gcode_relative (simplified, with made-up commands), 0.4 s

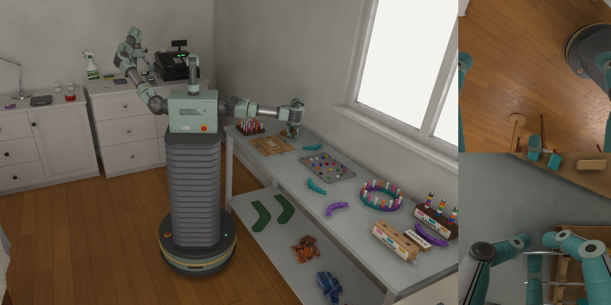R 266 -658 24, 0 0 -100, 96 28 0, 15, tips 0 -13 148, 16 9 146, -12 7 146. L 498 414 399, 0 0 -100, 0 -100 0, 142, tips 0 82 147, 71 -41 147, -71 -41 147. Base. Camera -1809 -178 1044, 87 -2 -49, -1 -100 2

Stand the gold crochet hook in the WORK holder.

T1 G91 G1 X0.0 Y0.0 Z0.0 A0.0 B0.0 C0.0 S9.5
T1 M100 (thumb) 0.0 3.2 -1.1
T1 M100 (middle) 2.8 -1.7 0.1
